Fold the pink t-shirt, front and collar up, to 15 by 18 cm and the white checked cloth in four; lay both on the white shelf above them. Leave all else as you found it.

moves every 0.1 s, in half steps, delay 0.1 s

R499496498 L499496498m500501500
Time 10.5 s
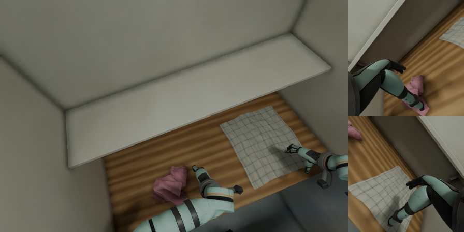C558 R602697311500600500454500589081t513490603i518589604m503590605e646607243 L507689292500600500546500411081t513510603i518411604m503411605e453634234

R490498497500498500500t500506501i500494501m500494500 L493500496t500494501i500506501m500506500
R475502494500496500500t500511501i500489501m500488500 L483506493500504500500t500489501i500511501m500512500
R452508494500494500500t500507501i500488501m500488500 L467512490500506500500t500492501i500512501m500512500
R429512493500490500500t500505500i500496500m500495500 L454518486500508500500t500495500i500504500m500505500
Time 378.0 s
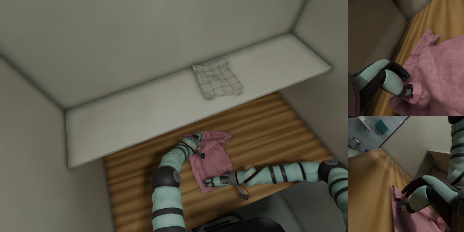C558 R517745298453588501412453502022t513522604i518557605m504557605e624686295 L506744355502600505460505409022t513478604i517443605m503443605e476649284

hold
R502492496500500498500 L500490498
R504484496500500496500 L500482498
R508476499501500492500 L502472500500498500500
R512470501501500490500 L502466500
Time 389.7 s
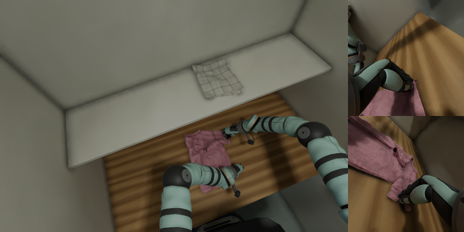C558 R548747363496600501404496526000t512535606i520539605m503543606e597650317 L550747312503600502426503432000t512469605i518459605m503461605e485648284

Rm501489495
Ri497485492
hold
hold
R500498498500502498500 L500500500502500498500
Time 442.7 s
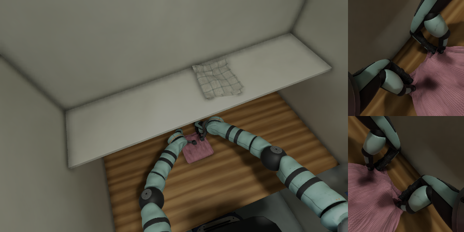C558 R507746372492599490445504583001t513524603i518537604m504538605e573678308 L483746363507600498517496401001t513474605i518460605m504461606e459680274

Rt502526490i497484491 Lt503472488i499515492
hold
R502502496t502527490 Li499515492
hold
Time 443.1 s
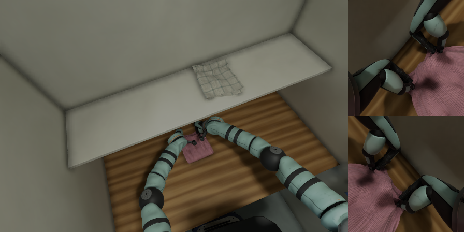C558 R507746372492599490444504583001t513524604i518537604m504538605e573678308 L483746362507600498517496401000t514472604i517461604m504463605e459680274

hold
Lt502473488i498516492
L500500498
R500496496 L500496498502500498500
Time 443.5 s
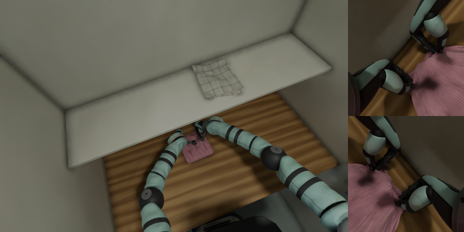C558 R507746372492599490445504583000t513524604i518537604m504538605e573678308 L483746362507600498517496401000t514472604i518461604m504463605e459680274

R500488496502500500500 L502490496t502472487i498516491
R503478494504500500500 L503480494502500500500
R505470490504500500500 L503472490t503474488
R507468489 L503468488502500500500
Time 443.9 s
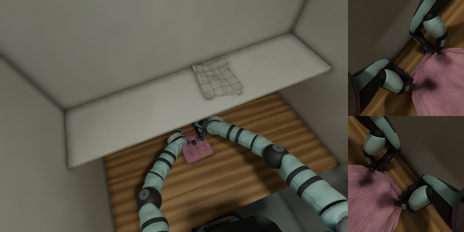C558 R507744372492599492445503583000t513525604i518537604m504537605e579677311 L483743362508600499517498401000t512469604i518460605m504466603e455679273

R507468487502500500500 L503468488502500500500
R505468486502500500500 L503468488502500500500
R503470488502500502500 L503470488502500500500
R503472488 L505472488502500500500
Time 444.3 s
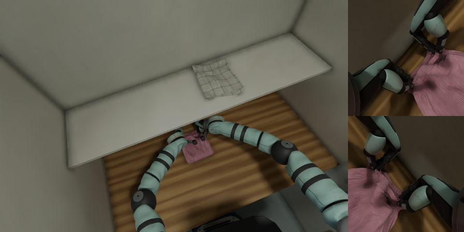C558 R508737370492599494445501583000t513526604i518538604m504537605e585676313 L484737360507600501517499401000t512469604i518460605m504466603e451678271

R505474488 L505476488
R505480488 L505482490
R505488492502500500500 L503488492
hold
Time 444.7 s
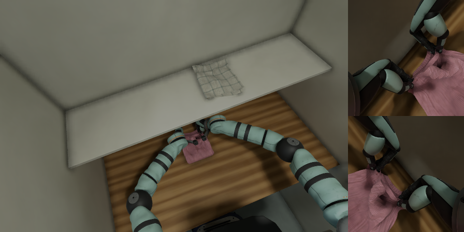C558 R509733368491599495445500583000t513526604i518538604m504537605e589674314 L485733358507600501517500401000t512469604i518460605m504466603e449677270

L500496498
hold
hold
hold
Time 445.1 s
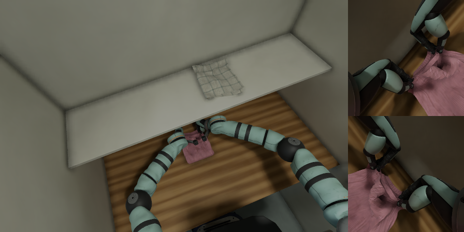C558 R509733368491599495445500583000t513526604i518538604m504537605e589674314 L485733358507600501517500401000t512469604i518460605m504466603e449676270

hold
hold
R500498498
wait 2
R500508502498500500500 L500508502498500500500
R499520506 L497522508494500499500
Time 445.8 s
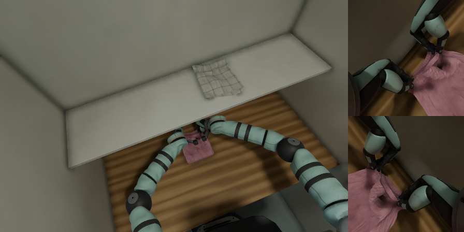C558 R509734369491599494445500583000t513526604i518538604m504537605e587675314 L485734359508600500517499401000t512469604i518460605m504466603e450677271

R497534510498502498500 L497538514488500499500
R495544512496502498500 L496548518484500498500
R497536508496500498500 L497538514486500499500
R500522504 L497522506490500499500
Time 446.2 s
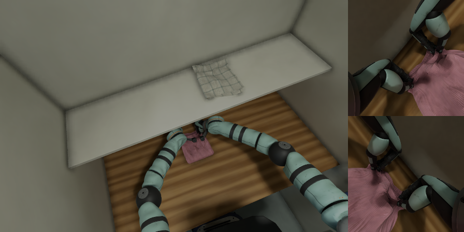C558 R508743372493599491445504583000t513526604i518538604m504537605e579677310 L484744362509599489516487402000t512469604i518460605m504466603e460678275

R500508500 L500508500
hold
hold
hold
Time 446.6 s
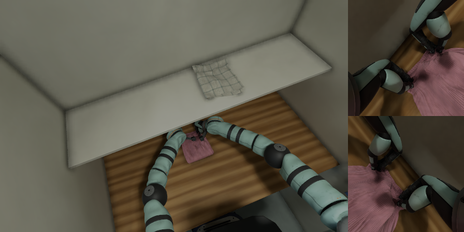C558 R507744372493599491445503583000t513526604i518538604m504537605e577678310 L483745363509599488516486402000t512469604i518460605m504466603e462678276

Lt503476489i498517491
Lt502485494i499507496m500496500
Lt501505500i500488501m499482503
Lt501520501i500477501m499470502
Lt500525501i500474500m500474501
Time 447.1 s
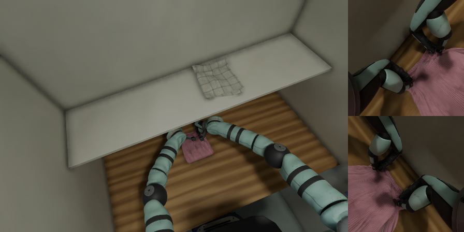C558 R507744372493599491445503583000t513526604i518538604m504537605e577678310 L483745363509599488516486402010t513472604i518450606m503449606e462678276

Lt500518501i500481500
Lt500508500i500492499m500492499
Lt500502500i500498500m500496500
Lm500498500
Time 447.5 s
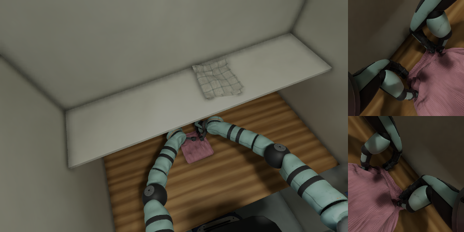C558 R507744372493599491445503583000t513526604i518538604m504537605e577678310 L483745363509599488516486402044t513489604i518432605m504432605e462678276

hold
hold
L500494498
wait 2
L498494498
hold
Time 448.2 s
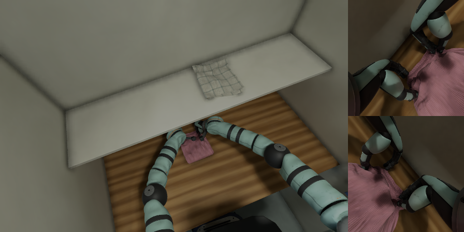C558 R507744372493599491445503583000t513526604i518538604m504537605e577678310 L483744363509599488516487402044t513489604i518432605m504432605e462678276

L500494498
hold
L500494496
L500494496
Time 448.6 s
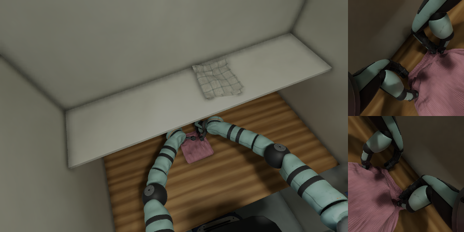C558 R507744372493599491445503583000t513526604i518538604m504537605e577678310 L483744363509599488516487402044t513489604i518432605m504432605e462678276

hold
hold
L502496498t500496500i500504500m500504500
L504496500500500502500t500495500i500505500m500505500
L506496501500500504500t500495500
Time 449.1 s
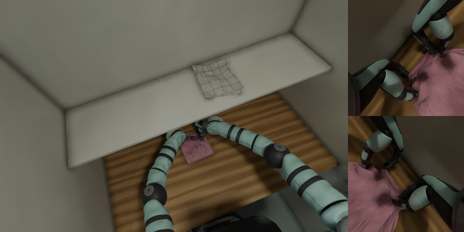C558 R507744372493599491445503583000t513526604i518538604m504537605e577678310 L483744363509599488516486402041t513488604i518434605m504434605e463677277

L508498499502500504500t500496500m500501500
L506498499502500504500t500488498i500507499m500503499
L504500498t500499500i500502500m500501500
L502502496t500492499i500507499m500504500
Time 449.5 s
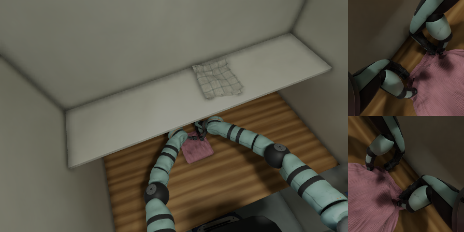C558 R507744372493599491445503583000t513526604i518538604m504537605e577678310 L484744364506599488517487402027t513479604i518440605m504438604e465677277

L502506496t500505501i500497501m500500501
L502504496
L502502496i500496500
hold
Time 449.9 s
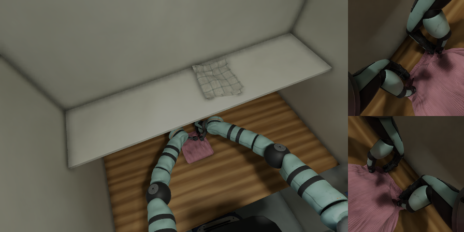C558 R507744372493599491445503583000t513526604i518538604m504537605e577678310 L484746364506599488517487402031t513482604i518439606m504439605e466678277

Lt500502500
Lt500502500
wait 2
L500498496t500502500
L501500494
hold
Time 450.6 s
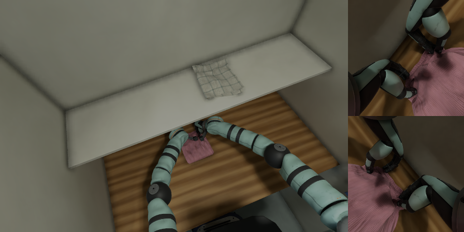C558 R507744372493599491445503583000t513526604i518538604m504537605e577678310 L485746364506599488517487402033t513484604i518438605m504438605e466678277

L500498496
L500500496m500499500
Lt500500501
L500500496
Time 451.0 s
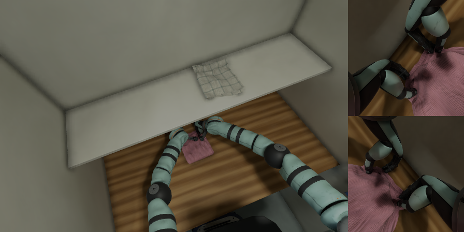C558 R507744372493599491445503583000t513526604i518538604m504537605e577678310 L485746364506599488517487402033t513484605i518438605m504438605e466678277

Li500499501
hold
Lt499501500
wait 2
L500502496m499499500
L500502496504500502500t500500499i501498500
L501504494506500503500
R500498496 L501504494506500501500m500499500
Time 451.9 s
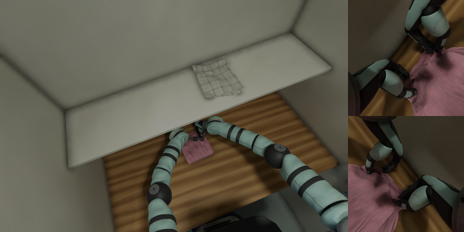C558 R507744372493599491445503583000t513526604i518538604m504537605e577678310 L485746364505599490517489402033t513484604i518439605m503438605e465679277

L500504496506502501500
L500504496506502503500m501500500
hold
L498502496502500500500i500499500
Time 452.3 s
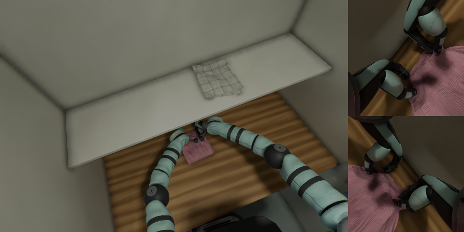C558 R507744372493599491445503583000t513526604i518538604m504537605e576678309 L485747364504600494516493402034t513484604i518437606m503437605e464679276

Lt500500501
Li499500500
Lt500498500i499503499m500501500
Lt500493499i499506499m500502500
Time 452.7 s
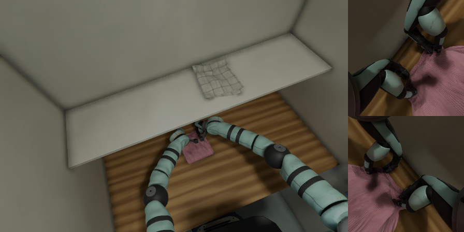C558 R507744372493599491445503583000t513526604i518538604m504537605e577678309 L485746363504600494516493402033t513484604i518438605m504437605e463680276

Lt500490499i500507499m500503500
Lt500492499
Lm500502500
Lt500497500
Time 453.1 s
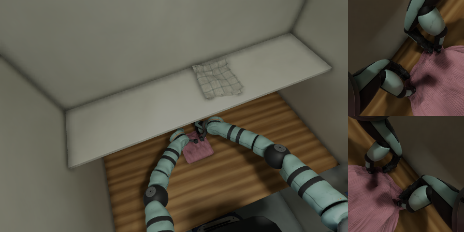C558 R507744372493599491445503583000t513526604i518538604m504537605e576678309 L485746363504600494516494402024t513479604i518444604m504441605e463680276

Lt500499500i500499500
Lt500493499i500503500m500503499
Lt501484496i500509498m500506498
L500502498t502475491i499514495m500509497
Lt502478492i499513496m500508498
Lm500506499
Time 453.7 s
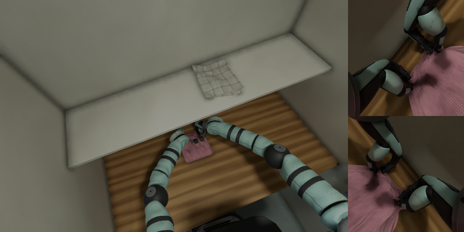C558 R507744372493599491445503583000t513526604i518538604m504537605e576678309 L485747363504600494516494402003t514466600i517452603m504448603e463680276

Lt502487495i500511496m500505499
Lt502486495i500512496m500505499
L500502496t502485494m500506499
Lt502485493i500514495m500506498
Lt502484493i500515494m500507498
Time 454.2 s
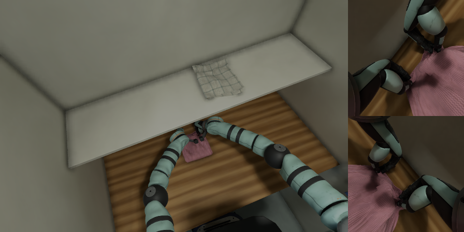C558 R507744372493599491445503583000t513526604i518538604m504537605e577678309 L485747364504600495516494401000t514464601i518452604m504451604e463680275

hold
Lt502483492m500507497
Lt502482492i497515494m501507497
hold
Lm501507497
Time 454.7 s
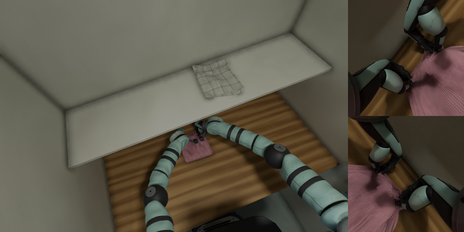C558 R507744372493599491445503583000t513526604i518538604m504537605e577678309 L485747364504600495516494401000t514464602i518452605m504452604e463680275

Li498516493m500508497
L500502498t502481491
hold
Li497516493
Lm500508496
Lt502480490
Li497516492
Lm501508496
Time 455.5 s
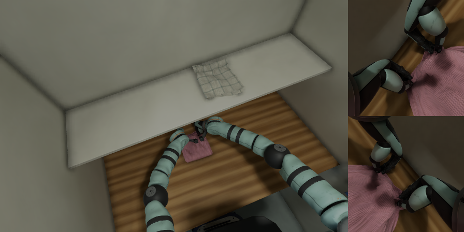C558 R507744372493599491445503583000t513526604i518538604m504537605e577678309 L485746364504600495516494402000t514464602i518453605m503452604e463680276

Li498517492
R502490496 L499492494
R504482496 L499476490504498498500
R507464489502500502500 L504454482508498499500
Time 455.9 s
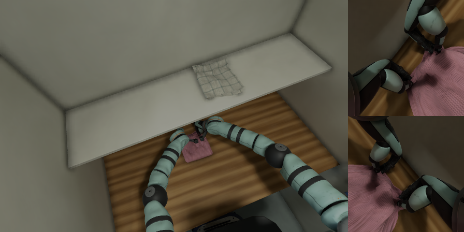C558 R508742372493599492445503583000t513526604i518538604m504537605e578677310 L485743363505600497517496402000t514464602i519453605m504453604e460679275

R510440477506500505500e562480523 L509432473510500499500
R513438473508500505500e560478520 L509432471512500499500
R511452475508498505500 L509452475508500501500
R506472485 L506474485504500500500
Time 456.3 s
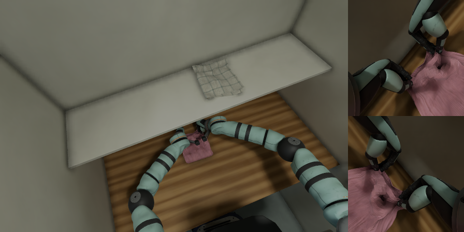C558 R510731367490599497445497583000t513526604i518538604m504537605e591674315 L486732358505600504517503402000t514464602i519453605m504453604e449677270

R503488494
L500496500
hold
hold
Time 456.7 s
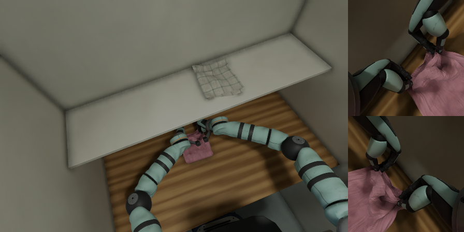C558 R510730367490599497444497583000t513526604i518538604m504537605e592673315 L486731358505600504517503402000t514464602i519453605m504453604e449677270

R503488490502500502500 L503486490502500500500
R508476483504500502500 L504476482504500502500
R511466475506502505500 L507464473506502503500
R513458467508502505500 L511454467508502501500
